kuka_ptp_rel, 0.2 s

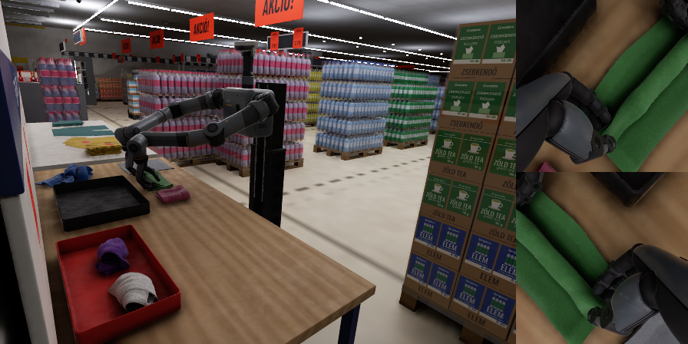R joints 57 51 -67 74 93 -81 21, 551 -244 38, -75 4 -66, 65 23 -72, 18, tips 17 29 124, 25 64 125, 6 64 124, -14 64 121. L joints 62 4 -48 45 63 -90 29, 559 -45 36, -75 4 -66, -63 29 72, 17, tips 16 -30 124, 25 -64 125, 6 -63 124, -14 -63 121. Torso joints 674. Base. Camera 1008 1384 537, -58 -76 -29, -80 60 4

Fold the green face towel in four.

R: PTP_REL {A1 0.03, A2 0.15, A3 0.09, A4 0.21, A5 0.04, A6 -0.12, A7 0.09}
R: GRIP(23.5)
R: SET_thumb({thumb_x 0.0, thumb_y -2.8, thumb_z 0.5})
R: SET_index({index_x 0.2, index_y 2.4, index_z 0.5})
R: SET_middle({middle_x 0.0, middle_y 2.2, middle_z 0.1})
R: SET_ring({ring_x -0.2, ring_y 3.1, ring_z 0.3})
L: PTP_REL {A1 0.06, A2 0.09, A3 0.11, A4 0.26, A5 0.00, A6 -0.23, A7 0.15}
L: GRIP(24.5)
L: SET_thumb({thumb_x -0.4, thumb_y 2.6, thumb_z 0.5})
L: SET_index({index_x 0.2, index_y -2.5, index_z 0.6})
L: SET_middle({middle_x 0.0, middle_y -4.2, middle_z 0.2})
L: SET_ring({ring_x -0.2, ring_y -3.1, ring_z 0.0})
